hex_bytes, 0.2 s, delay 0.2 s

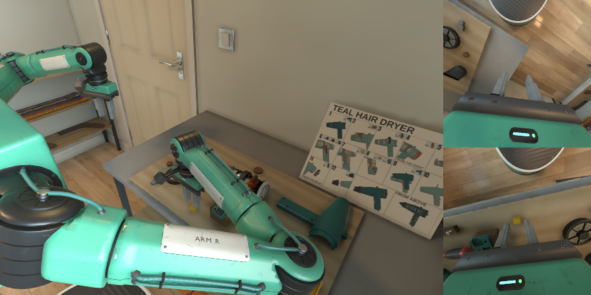R -82 592 540, 0 100 -1, -75 1 67, 30. L -413 442 819, 0 100 -1, -94 0 33, 40. Base. Camera 651, 1 58 81, 100 -2 0

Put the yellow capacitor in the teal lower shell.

7F98028767FE7F87CBB99800800800800800800A3B800800800
